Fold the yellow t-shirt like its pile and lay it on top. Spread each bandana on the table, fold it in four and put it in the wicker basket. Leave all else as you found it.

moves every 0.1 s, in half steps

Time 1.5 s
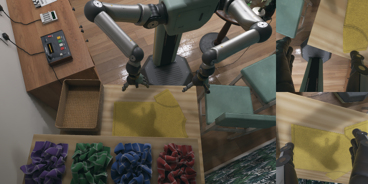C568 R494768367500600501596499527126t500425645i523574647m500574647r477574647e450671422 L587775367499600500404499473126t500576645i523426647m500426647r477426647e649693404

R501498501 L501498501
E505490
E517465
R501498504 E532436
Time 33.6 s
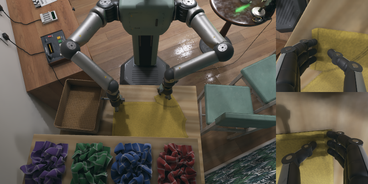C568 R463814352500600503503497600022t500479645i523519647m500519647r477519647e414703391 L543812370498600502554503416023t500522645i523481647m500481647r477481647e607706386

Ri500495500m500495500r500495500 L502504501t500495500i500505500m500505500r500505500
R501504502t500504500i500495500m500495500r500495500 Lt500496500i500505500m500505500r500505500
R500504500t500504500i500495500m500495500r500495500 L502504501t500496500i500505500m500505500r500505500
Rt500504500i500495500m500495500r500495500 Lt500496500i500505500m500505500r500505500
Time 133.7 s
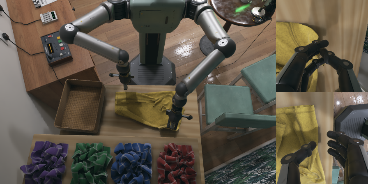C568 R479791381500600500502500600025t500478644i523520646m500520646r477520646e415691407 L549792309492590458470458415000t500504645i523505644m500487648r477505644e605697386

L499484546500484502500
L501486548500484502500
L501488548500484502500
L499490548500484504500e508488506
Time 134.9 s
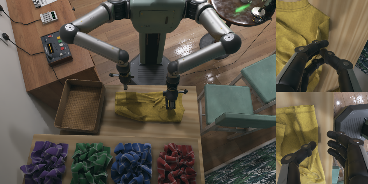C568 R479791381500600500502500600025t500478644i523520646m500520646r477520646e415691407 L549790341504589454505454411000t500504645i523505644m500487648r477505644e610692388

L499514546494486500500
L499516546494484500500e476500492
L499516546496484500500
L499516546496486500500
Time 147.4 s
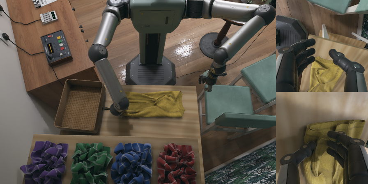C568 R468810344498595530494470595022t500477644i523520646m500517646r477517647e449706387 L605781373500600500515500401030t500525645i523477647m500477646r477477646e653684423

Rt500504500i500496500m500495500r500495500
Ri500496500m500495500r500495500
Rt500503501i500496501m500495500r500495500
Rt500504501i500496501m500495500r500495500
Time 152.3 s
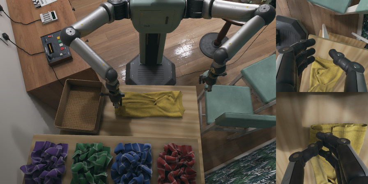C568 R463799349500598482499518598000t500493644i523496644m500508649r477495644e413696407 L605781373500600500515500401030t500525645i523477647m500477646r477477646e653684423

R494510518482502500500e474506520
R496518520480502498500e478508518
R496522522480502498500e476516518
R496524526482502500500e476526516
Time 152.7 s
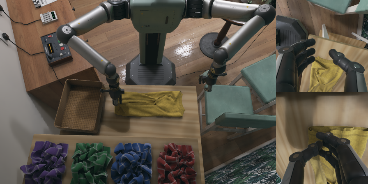C568 R462802353499595468501532595000t500493644i523496644m500508649r477495644e407698412 L605781373500600500515500401030t500525645i523477647m500477646r477477646e653684423

R496524524482502500500e476536516
R498522520486502498500e480534514
R498516516490502498500e484530512
R498506508494500500500
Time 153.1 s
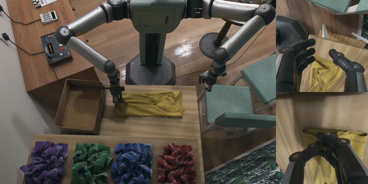C568 R462807357499591458503542591000t500493644i523496644m500508649r477495644e402705415 L604781373500600500515500401030t500525645i523477647m500477646r477477646e653684423

hold
R500498502
hold
Rt500508496i500501500
Rt500499499i500510502m500497497r500510502
Rt500481501i500525503m500514498r500528503
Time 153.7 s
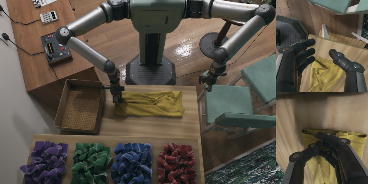C568 R462807357499591458502542591000t500493644i523498645m500508649r477496645e402706415 L604781373500600500515500401030t500525645i523477647m500477646r477477646e653684423

Rt500473501i500536502m500529498r500539502
Rt500470501i500528501m500527498
Rt500479500i500520500m500519499r500521500
Ri500511500m500509499
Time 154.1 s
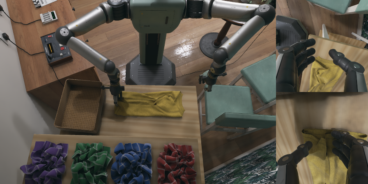C568 R462807357499591458502542591045t500469646i523529647m500531647r477531647e402706416 L604781373500600500515500401030t500525645i523477647m500477646r477477646e653684423

Rm500504500
hold
hold
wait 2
R500498504
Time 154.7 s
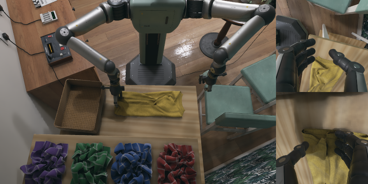C568 R462807357499591458502542591058t500461645i523537647m500537647r477537647e402706415 L604781373500600500515500401030t500525645i523477647m500477646r477477646e653684423

R502494514
R504486524500498500500
R506482518504490504500
R504480506510482506500
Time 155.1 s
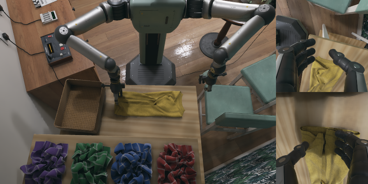C568 R463805360500592460496540591058t500461645i523537647m500537647r477537647e402704416 L604781373500600500515500401030t500525645i523477647m500477646r477477646e653684423

R504478500514476508500
R504474498514472510500
R504476498516470510500
R504478498516468510500
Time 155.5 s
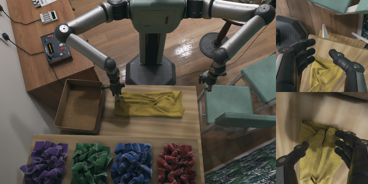C568 R464800360501596471474528592058t500461645i523537647m500537647r477537647e404700415 L604781373500600500515500401030t500525645i523477647m500477646r477477646e653684423

R504482498516468510500
R502488498516470510500
R502492498514468508500
R504496498512466508500e520482484
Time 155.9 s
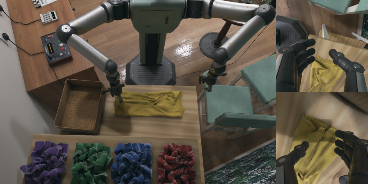C568 R464798359501598482450516585058t500461645i523537647m500537647r477537647e408697412 L605781373500600500515500401030t500525645i523477647m500477646r477477646e653684423

R502498498508466506500
R504498498506464504500
R502500498506464504500
R502500498506464504500
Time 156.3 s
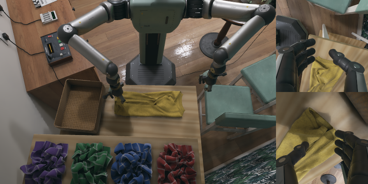C568 R465798358501599488428510569058t500461645i523537647m500537647r477537647e411695409 L604781373500600500515500401030t500525645i523477647m500477646r477477646e653684423

R502500498504466504500
R504502498504466504500
R504502496506464504500
R502504498506464504500
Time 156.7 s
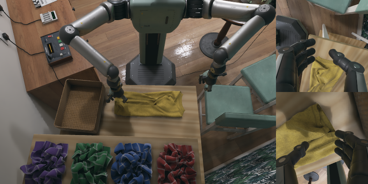C568 R466798357501600492412505547058t500461645i523537647m500537647r477537647e413694407 L605781373500600500515500401030t500525645i523477647m500477646r477477646e653684423

R502506498506464504500
R502508498506466504500e524494484
R502510496506466504500e524494484
R502510496504466504500e522498484
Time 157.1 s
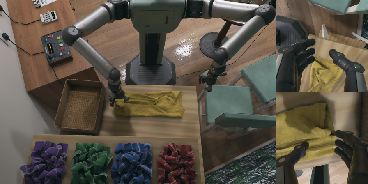C568 R467801357500600497402500522058t500461645i523537647m500537647r477537647e418693404 L605781373500600500515500401030t500525645i523477647m500477646r477477646e653684423

R502510496504470502500
R502510498504474502500e512512488
R502508498502480502500e508518490
R502506498502486502500e504518492
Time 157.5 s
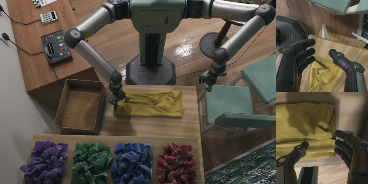C568 R467803356499600500400499504058t500461645i523537647m500537647r477537647e420695402 L605781373500600500515500401030t500525645i523477647m500477646r477477646e653684423

hold
hold
hold
R498504502
R498510502
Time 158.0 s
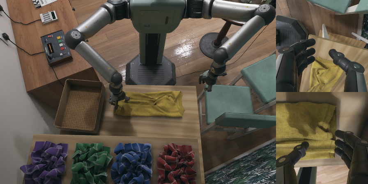C568 R467804356498600500400498502058t500461645i523537647m500537647r477537647e420696401 L605781373500600500515500401030t500525645i523477647m500477646r477477646e653684423

R500516504
R500520504
R500522504
R500520504
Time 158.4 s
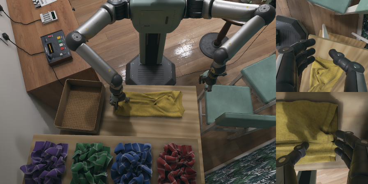C568 R467808356498600500400498503058t500461645i523537647m500537647r477537647e421699400 L605781373500600500515500401030t500525645i523477647m500477646r477477646e653684423

R500520504
R500520502
R500518502
R500512502
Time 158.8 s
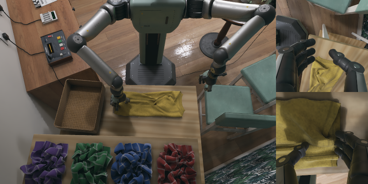C568 R467813356498600500400498503058t500461645i523537647m500537647r477537647e421701399 L605781373500600500515500401030t500525645i523477647m500477646r477477646e653684423

R500506502
Rt500501500
Rr500500499
hold
Rt500502500i500498500m500498500r500498500
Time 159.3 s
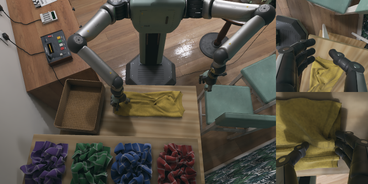C568 R467813356498600500400498503058t500461645i523537647m500537647r477538646e422701399 L605781373500600500515500401030t500525645i523477647m500477646r477477646e653684423

R500504504t500505500i500495500m500495500r500495501
R502504504
R504504502t500505500i500494500m500495500
R504504502t500505500i500494500m500495500r500495500
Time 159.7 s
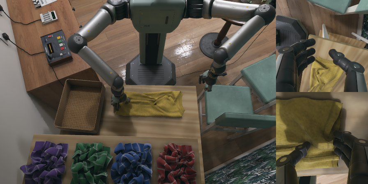C568 R468813356498600500400498502051t500465645i523532647m500533647r477536647e422701399 L605781373500600500515500401030t500525645i523477647m500477646r477477646e653684423

Rt500505500i500494500m500495500r500495500
R502504504t500505500i500494500m500494500r500495500
R504504504t500505500i500494500m500494500r500495500
R504504502t500506500i500494500m500494500r500495500
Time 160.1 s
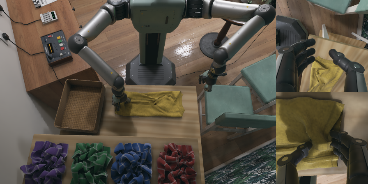C568 R469813356498600500400498503040t500469645i523526647m500527647r477533646e422702399 L605781373500600500515500401030t500525645i523477647m500477646r477477646e653684423

R502504502t500506500i500494500m500494500
R502504504t500506500i500494500m500494500r500495501
R504504504t500506500i500494500m500494500
Rt500506499i500494499m500494499r500495500
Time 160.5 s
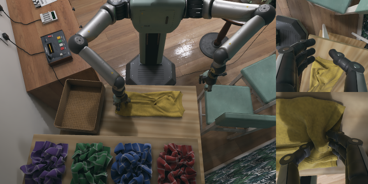C568 R470813356498600500400498503027t500475645i523518647m500519647r477530647e423702398 L605781373500600500515500401030t500525645i523477647m500477646r477477646e653684423

R502504502t500506500i500494500m500494500r500494500
R504504502t500506500i500494500m500494500
R504504502i500495500m500495500r500495500
R504504502t500505500i500494500m500494500r500495500
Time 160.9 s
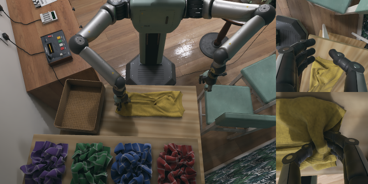C568 R471813356498600501400498502017t500479645i523513647m500514647r477527647e424702398 L605781373500600500515500401030t500525645i523477647m500477646r477477646e653684423

R504504502t500506500i500494500m500494500r500495500
Rt500506500i500494500m500494500r500495500
R502504504t500506499i500494499m500493499r500495500
R504504504t500506499i500493499m500493499r500495500
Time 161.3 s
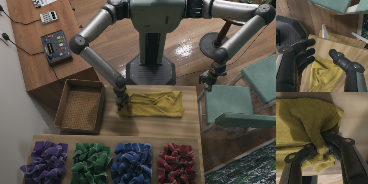C568 R472813356498600500400498502007t500484645i523506647m500508647r477522646e424702397 L605781373500600500515500401030t500525645i523477647m500477646r477477646e653684423

Rt500506499i500494499m500493499r500495500
R502504502i500494499m500493499r500495500
R504504502t500501500i500496500m500493499
Rm500497498r500495500
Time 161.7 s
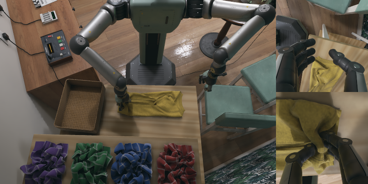C568 R473813356498600500400498503005t500484646i523503647m500507648r477519647e425702397 L605781373500600500515500401030t500525645i523477647m500477646r477477646e653684423

Rt500501499m500498498r500495500
Rr500495500
Rr500495500
Rr500495500
Rr500495500
Rr500495500
Rr500495500
